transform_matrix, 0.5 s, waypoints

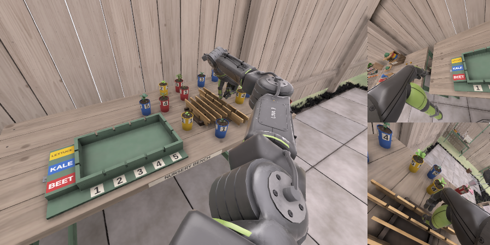R 274 -804 890, 6 7 -100, -49 -86 -9, 14, tips 15 33 124, 24 61 126, 6 61 125, -10 40 66, -22 39 60. L 426 -30 1124, 0 0 -100, -100 0 0, 96, tips 15 12 123, 21 -106 124, 4 -106 125, -13 -107 122, -28 -104 102. Base. Head -59 38. Camera 66 -78 1289, 41 -67 -61, -85 -52 0
right matrix: 0.867 -0.494 0.062 0.274 -0.498 -0.864 0.072 -0.804 0.018 -0.093 -0.995 0.890; gripper: 0.014; thumb: 0.015 0.033 0.124; index: 0.024 0.061 0.126; middle: 0.006 0.061 0.125; ring: -0.010 0.040 0.066; little: -0.022 0.039 0.060
left matrix: 0.001 -1.000 -0.002 0.426 -1.000 -0.001 0.001 -0.030 -0.001 0.002 -1.000 1.124; gripper: 0.096; thumb: 0.015 0.012 0.123; index: 0.021 -0.106 0.124; middle: 0.004 -0.106 0.125; ring: -0.013 -0.107 0.122; little: -0.028 -0.104 0.102
base: 0.000 0.000 0.000
head: -1.025 0.659

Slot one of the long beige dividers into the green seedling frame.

right matrix: 0.867 -0.495 0.063 0.273 -0.498 -0.864 0.072 -0.805 0.018 -0.094 -0.995 0.863; thumb: 0.015 0.032 0.124; index: 0.023 0.062 0.125; ring: -0.010 0.040 0.067; little: -0.020 0.039 0.060
